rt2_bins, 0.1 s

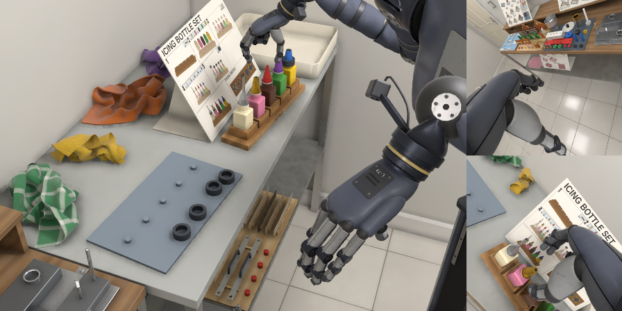R 177 -610 242, 0 -1 -100, 86 -51 0, 59, tips 15 10 124, 23 84 125, 6 84 126, -10 40 66, -22 39 60. L 498 201 437, 0 0 -100, -100 0 0, 96, tips 15 12 123, 21 -106 124, 4 -106 125, -13 -107 122, -28 -104 102. Camera 856 610 997, -34 -71 -62, -90 44 0

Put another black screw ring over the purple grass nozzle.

0 142 140 125 128 128 129 98 128 128 128 128 128 128 128 128 128 128 128 128 128 128 128 128 128 128 128 128 128 0 128 128 128 128 128 128 128 128 128 128 128 128 128 128 128
